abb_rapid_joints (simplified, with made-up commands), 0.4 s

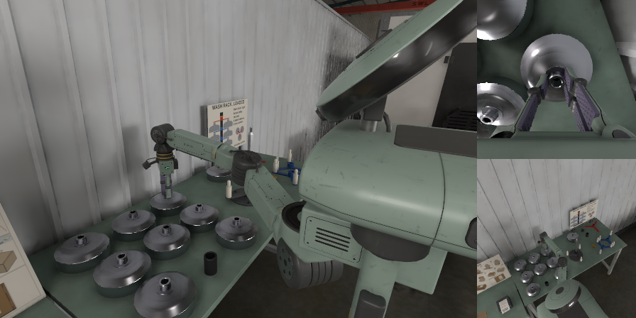R joints 43 103 -88 50 -81 100 -46, 862 -199 74, 0 0 -100, 80 -59 0, 28. Torso joints 602. Base. Camera 120 492 568, 48 -81 -33, -86 -51 2
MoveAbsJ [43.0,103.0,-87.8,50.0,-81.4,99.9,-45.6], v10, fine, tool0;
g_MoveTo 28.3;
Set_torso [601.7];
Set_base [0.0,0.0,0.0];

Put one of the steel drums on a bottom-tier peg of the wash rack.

MoveAbsJ [47.0,103.8,-86.8,58.2,-82.3,97.1,-47.5], v100, fine, tool0;
g_MoveTo 15.0;
Set_base [-0.1,0.0,0.0];
